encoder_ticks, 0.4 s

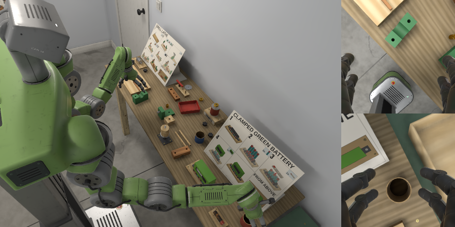R joints 29 6 56 34 26 -83 110, 613 -480 102, 40 -18 -90, -42 -91 0, 65, tips 19 -41 146, 18 40 146, -18 40 146, -18 -41 146. L joints 33 -16 67 71 125 142 -132, 450 434 187, 17 11 -98, 72 -70 5, 126, tips 18 74 147, 18 -74 147, -18 -74 147, -18 74 147. Torso joints 817. Base. Camera 80 -584 1113, 37 57 -74, 87 -50 4
2375,2116,2690,2437,2344,1100,3295,65,19,-41,146,18,40,146,-18,40,146,-18,-41,146,2422,1868,2811,2851,3467,3663,544,126,18,74,147,18,-74,147,-18,-74,147,-18,74,147,817,0,0,2048

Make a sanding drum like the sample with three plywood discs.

2375,2125,2656,2429,2329,1141,3278,65,19,-41,146,18,41,146,-18,40,146,-18,-41,146,2421,1868,2811,2851,3467,3663,544,126,18,74,147,18,-74,147,-18,-74,147,-18,74,147,817,0,0,2048
